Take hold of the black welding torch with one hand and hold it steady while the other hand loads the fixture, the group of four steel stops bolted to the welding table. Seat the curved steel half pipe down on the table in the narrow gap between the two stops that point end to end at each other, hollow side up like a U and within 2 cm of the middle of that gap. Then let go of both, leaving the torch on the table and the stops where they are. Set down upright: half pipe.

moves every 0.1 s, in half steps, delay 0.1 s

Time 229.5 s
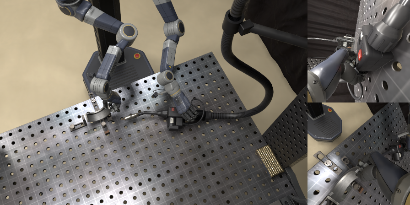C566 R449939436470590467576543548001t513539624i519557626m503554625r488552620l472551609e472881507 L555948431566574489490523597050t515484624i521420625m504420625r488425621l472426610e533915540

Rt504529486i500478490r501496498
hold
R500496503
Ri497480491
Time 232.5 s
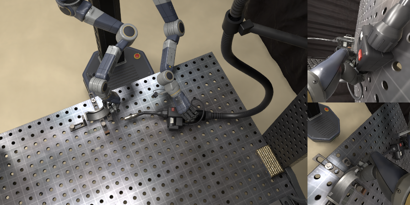C566 R448942437470590469579542544001t515539624i520556626m503554625r488550619l472551609e472883508 L555948431566574489490523597050t515484624i521420625m504420625r488426621l472426610e533915540

R500496503e500492492
R499496507500496503500e499498496
R497498509500492503500
R497498509501492501500
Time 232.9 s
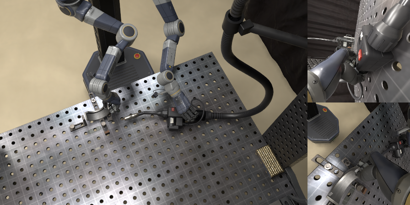C566 R448942437469590471580542543001t515539624i520556626m503554625r488551619l472551609e472882507 L555948431566574489490523597050t515484624i521420625m504420625r488426621l472426610e533915540

R499498504501498501500
R501498499500504503500
R501500499499504504500
R503502500496502507500
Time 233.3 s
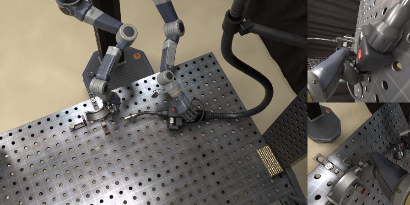C566 R448942437469590470579542545001t515539624i520556626m503553625r488550619l472551609e472882507 L555948431566574489490523597050t515484624i521420625m504420625r488425621l472426610e532915540

R501504501496498510500
R500504503497494509500
R499502504
hold
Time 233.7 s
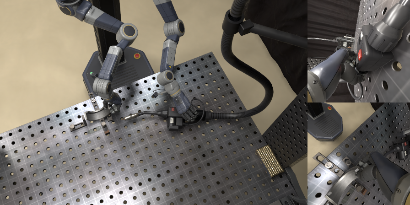C566 R448943437464588468576547545001t515539624i520556626m503553625r488550619l472551609e472884509 L555948431566574489490523597050t515484624i521420625m504420625r488425621l472426610e532915540

R499500501499500501500 Lt504473494i500518497r499502499
Rt500528487r500499500
hold
R499496501
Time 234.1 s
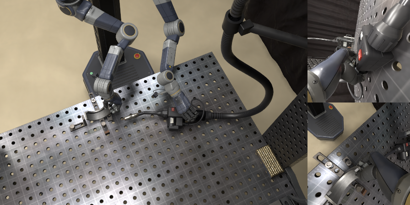C566 R448943437464587467575548545000t515539624i520556626m503553625r488550619l472551609e472885510 L555948431566574489490523597049t515484624i521420625m504420625r487426621l472426610e532915540

R499488501501500499500
R499482501
R499482501504498499500
R499486501506496497500
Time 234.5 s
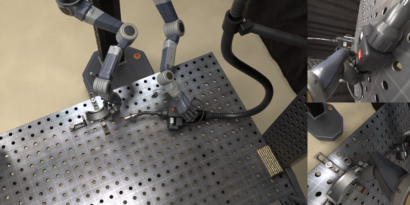C566 R448942437465588468576547545001t515539624i520556626m503553625r488550619l472551609e472884509 L555948431566574489490523597049t515484624i521420625m504420625r487426621l472426610e533915540

R500488500507496496500
R500490500507496496500
R499490499506496497500
R500490500504496499500
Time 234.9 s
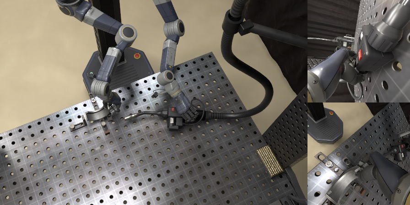C566 R448940436469591472576542550001t515539624i520556626m503553625r488550619l472551609e471882505 L555948431566574489490523597049t515484624i521420625m504420625r487426621l472426610e533915540

R500492503501498499500
R500494503t499528487
hold
hold
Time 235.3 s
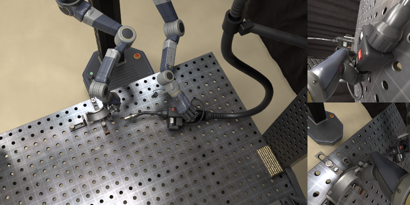C566 R448940436471592473576539552001t515539624i520556626m503553625r488550619l472551609e470881503 L555948431566574489490523597049t515484624i521420625m504420625r487426621l472426610e533915540

hold
R501496504496504504500
R501498504492506506500
R500500506 L501500504500500500500
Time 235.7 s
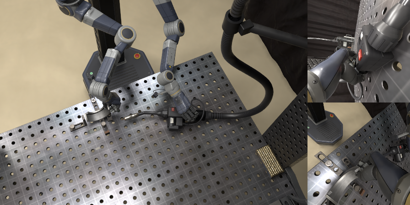C566 R448940436470592473576540551001t515539624i520556626m503553625r488550619l472551609e471882504 L555948431566574489490523597049t515484624i521420625m504420625r487426620l472426610e533915540

R499502504497500503500e501498501
R499502504
R499500504
R499498507
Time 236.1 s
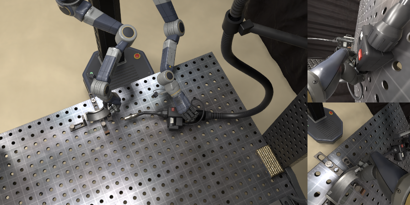C566 R448941436469590471576542549001t515539624i520556626m503553625r488550619l472551609e471882505 L555948431566574489490523597049t515484624i521420625m504420625r487426620l472426610e533915540

R499496507500500503500
R497494509
R497494509503498503500
R497496509503496503500 Lt502473494r501501501
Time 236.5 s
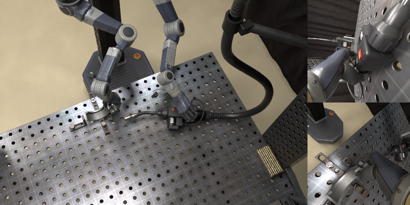C566 R448941437468590472576542550001t514539624i520556626m503553625r488550620l472551609e471882506 L555948431566574489490523597049t515484624i521420625m504420625r487426620l472426610e533915540

R497496506503494503500
R496496507503492503500
R497496506501492504500
R500496503501498504500
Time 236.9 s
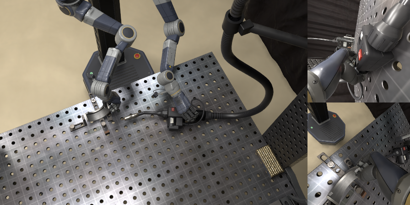C566 R447941438469591473573541554001t514539624i520556626m503553625r488551620l472551609e471883505 L555948431566574489490523597049t515484624i521420625m504420625r487426621l472426610e533915540

R501496501501504501500
R501496499501508501500
R503496497500508503500
R501496501500502503500
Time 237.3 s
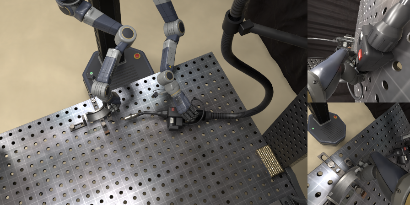C566 R448942438468591474573541554001t514539624i520556626m503553625r488551620l472551609e470882504 L555948431566574489490523597049t515484624i521420625m504420625r487426621l472426610e533915540

R499496504500496503500
R497496509500492503500t499527487i500477488m502489494
R497496509500492500500
R499496504500498500500
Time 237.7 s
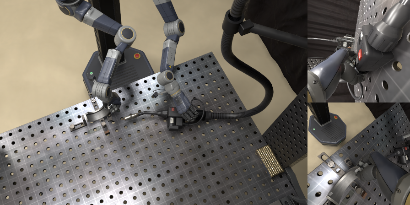C566 R447942438467591474572542556001t514539624i520556626m503553625r488551620l472551609e470883504 L555948431566574489490523597049t515484624i521420625m504420625r487426621l472426610e533915540

R501496501500504503500
R503500500499504507500
R503502500497502509500
R501504501496498510500
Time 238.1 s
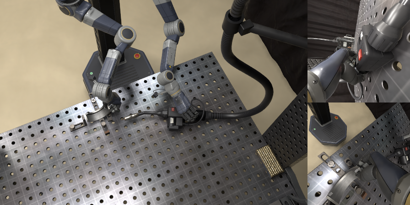C566 R448942437466591475572542555001t514539624i520556625m503553625r488551620l472551609e470883504 L555948431566574489490523597049t515484624i521420625m504420625r487426621l472426610e533915540

R500502503495494509500
hold
R500496503497498503500
R500496503 Lm501512498r500503499
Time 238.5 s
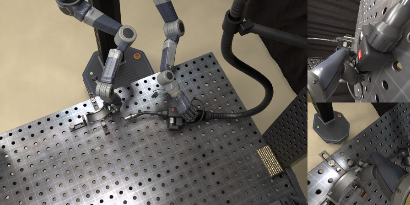C566 R448943437463588472568547556001t514539624i520556625m503553625r488551620l472551609e470885506 L555948431566574489490523597049t515484624i521420625m504420625r487426622l472426610e533915540

hold
R500496503
R501502501497500509500
R501508501495500514500e502508510
